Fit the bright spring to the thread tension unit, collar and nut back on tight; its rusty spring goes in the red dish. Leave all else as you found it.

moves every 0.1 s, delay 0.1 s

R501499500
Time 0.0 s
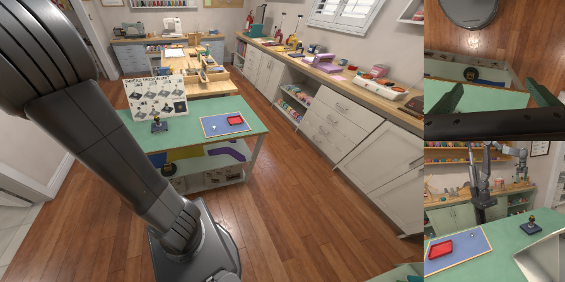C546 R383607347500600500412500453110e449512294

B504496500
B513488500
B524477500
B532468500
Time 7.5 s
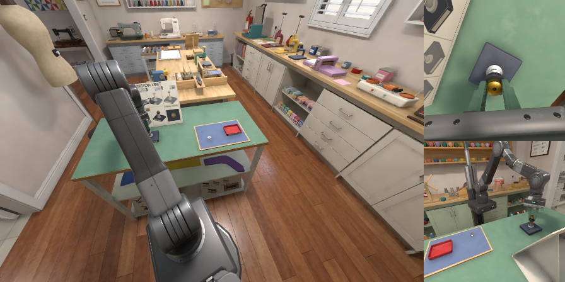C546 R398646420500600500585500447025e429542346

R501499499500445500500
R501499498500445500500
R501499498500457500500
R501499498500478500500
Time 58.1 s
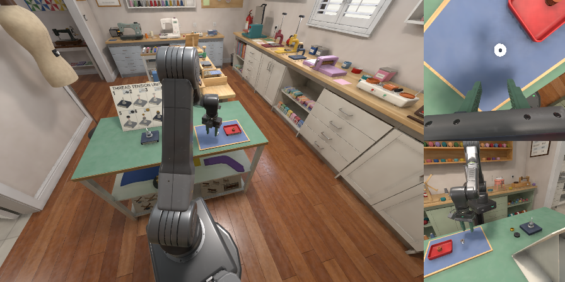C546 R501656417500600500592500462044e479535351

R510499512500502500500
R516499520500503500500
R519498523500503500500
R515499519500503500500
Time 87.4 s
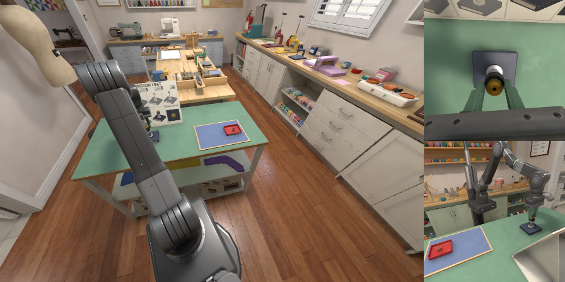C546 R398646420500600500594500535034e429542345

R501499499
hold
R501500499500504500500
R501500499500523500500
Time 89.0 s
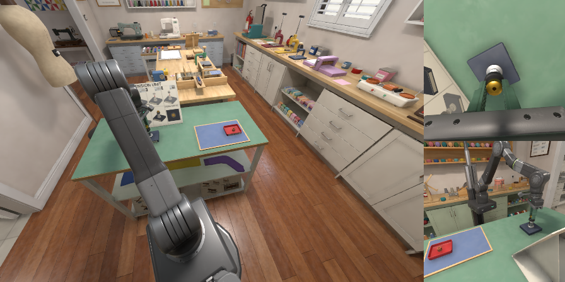C546 R398646420500600500465500406026e429542345

R500500499500555500500
R500500499500555500500
R500500499500555500500
R501500499500555500500
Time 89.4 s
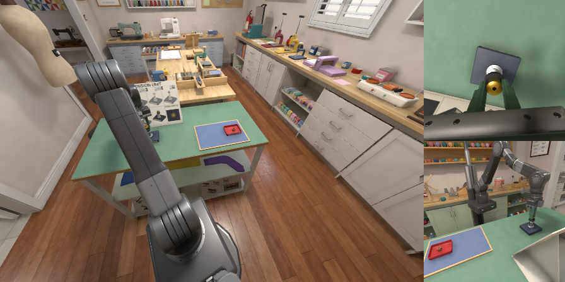C546 R398646420500600500408500462026e429542345

R501500500500555500500
R501500500500556500500
R501500499500556500500
R501500499500555500500
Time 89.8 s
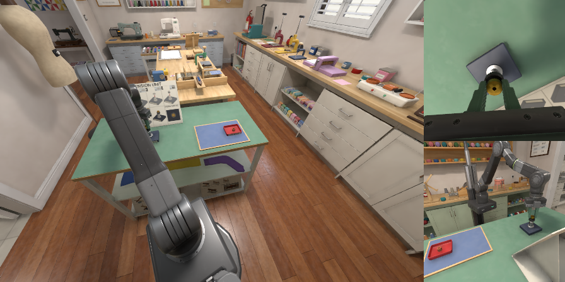C546 R398646420500600500409500542026e429542346

R501500499500555500500
R501500499500555500500
R501500499500555500500
R501500499500555500500
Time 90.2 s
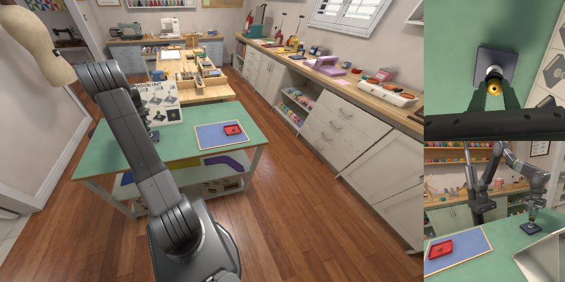C546 R398646420500600500468500595026e429542345

R501500499500556500500
R501500499500556500500
R501500499500551500500
R501500499500532500500
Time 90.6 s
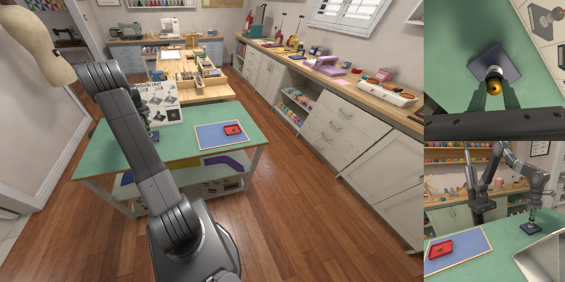C546 R398646420500600500548500588026e429542345

R501500499500512500500
hold
hold
R501500499500500500510
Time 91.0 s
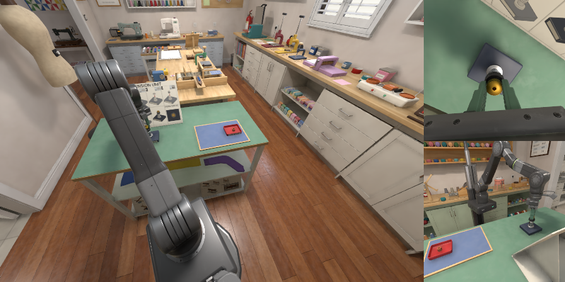C546 R398646420500600500564500577026e429542345

R501500499500500500508
hold
hold
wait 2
R500499500500496500500
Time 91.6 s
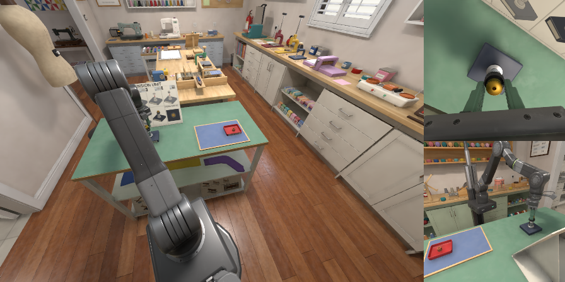C546 R398646420500600500564500577034e429542345

R500499500500477500500
R500499499500457500500
R501499499500447500500
R501499499500445500500
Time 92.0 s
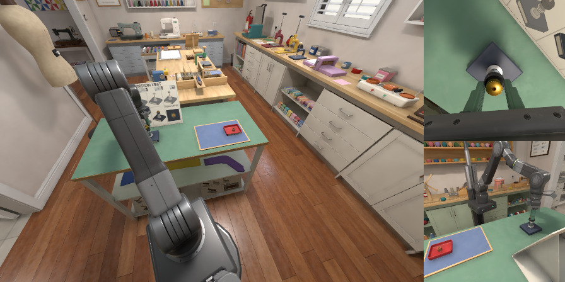C546 R398646420500600500526500597034e429542346

R501499499500445500500
R500499499500444500500
R500499499500444501500
R500499499500445501500
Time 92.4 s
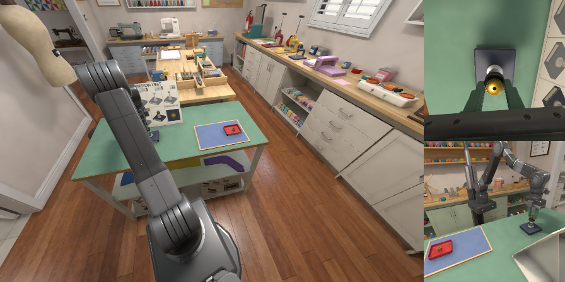C546 R398646420500600500446500584034e429542345

R501499499500445500500
R501499500500445500500
R501500500500445500500
R501500499500445500500
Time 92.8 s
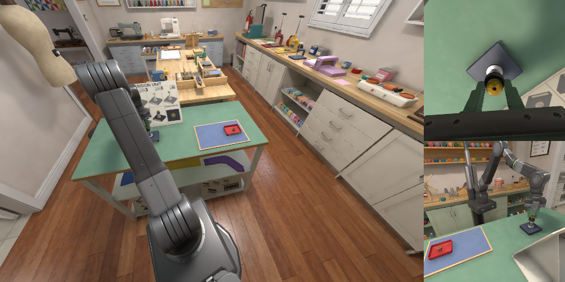C546 R398646420500600499402500519034e429542346

R500499499500445500500
R500499499500445500500
R501499499500445500500
R501499499500445500500
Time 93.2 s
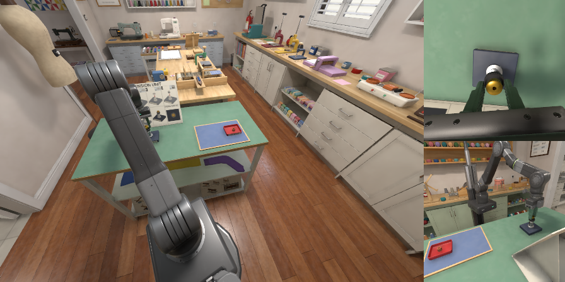C546 R398646420500600499420500441034e429542345

R501499500500445500500
R500499500500445500500
R500500499500445500500
R501499499500445500500
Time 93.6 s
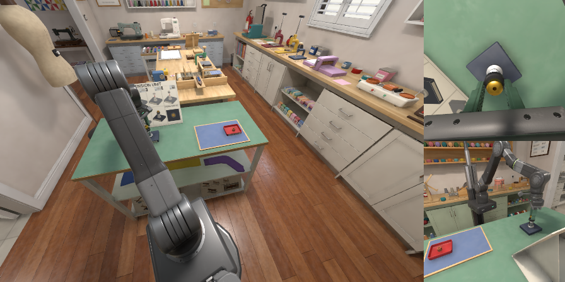C546 R398646420501600500489500401034e429542346

R501499499500444501500
R501499499500444501500
R500500499501445500500
R500499499501445500500
